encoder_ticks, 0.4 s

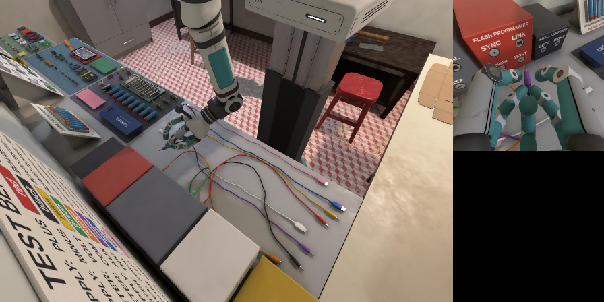R joints -1 78 118 22 -74 151, 539 -84 95, 79 -35 -51, -61 -38 -69, 23, tips 0 -29 146, 28 -9 147, 5 6 146, 12 -17 93, -8 -3 147. Torso joints 940. Base. Camera 717 393 669, -40 -44 -80, -72 70 -3
2041,2936,3390,2298,1202,3761,23,0,-29,146,28,-9,147,5,6,146,12,-17,93,-8,-3,147,940,0,0,2048

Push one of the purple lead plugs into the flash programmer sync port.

2156,2930,3393,2013,1184,3674,21,0,-29,146,28,-9,147,4,5,145,12,-17,93,-5,-2,145,940,0,0,2048
